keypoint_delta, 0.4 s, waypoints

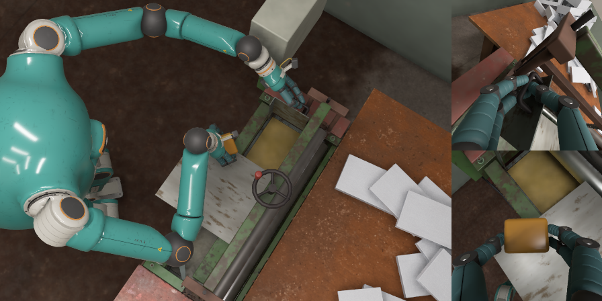R 71 1534 501, 36 90 24, 37 10 -92, 64, tips 0 -42 145, 12 40 147, -12 40 147. L 286 1430 605, 68 59 -44, -8 -54 -84, 0, tips 0 10 144, 12 -5 145, -12 1 143. Camera 1592, 5 95 30, 100 -5 0

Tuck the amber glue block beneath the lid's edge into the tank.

R571499529546502454501490472t500523495i500481497m500481497 L501500500499501501499501501t500486493i500523485m500507496
